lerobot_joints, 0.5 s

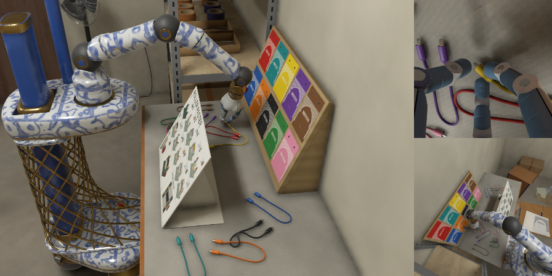R joints 16 62 8 69 10 64 55, 584 -41 31, -18 32 -93, 27 -89 -36, 15, tips 0 -23 146, 9 5 150, -13 6 150. Torso joints 583. Base. Camera 328 -1496 963, 10 81 -57, 99 -12 -1
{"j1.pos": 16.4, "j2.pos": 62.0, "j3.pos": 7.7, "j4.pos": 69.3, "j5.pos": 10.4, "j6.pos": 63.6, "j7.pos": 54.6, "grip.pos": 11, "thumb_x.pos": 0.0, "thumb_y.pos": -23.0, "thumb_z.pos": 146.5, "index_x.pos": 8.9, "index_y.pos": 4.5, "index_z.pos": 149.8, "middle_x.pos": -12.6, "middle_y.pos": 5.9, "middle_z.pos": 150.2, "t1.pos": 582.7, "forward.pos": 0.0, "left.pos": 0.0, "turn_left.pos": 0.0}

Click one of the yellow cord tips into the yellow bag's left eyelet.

{"j1.pos": 9.8, "j2.pos": 49.9, "j3.pos": 2.3, "j4.pos": 92.8, "j5.pos": 22.5, "j6.pos": 37.1, "j7.pos": 81.4, "grip.pos": 0, "thumb_x.pos": 0.0, "thumb_y.pos": -23.0, "thumb_z.pos": 146.5, "index_x.pos": 2.2, "index_y.pos": 4.0, "index_z.pos": 147.3, "middle_x.pos": -5.4, "middle_y.pos": 4.8, "middle_z.pos": 147.7, "t1.pos": 582.8, "forward.pos": 0.0, "left.pos": -0.1, "turn_left.pos": 0.0}
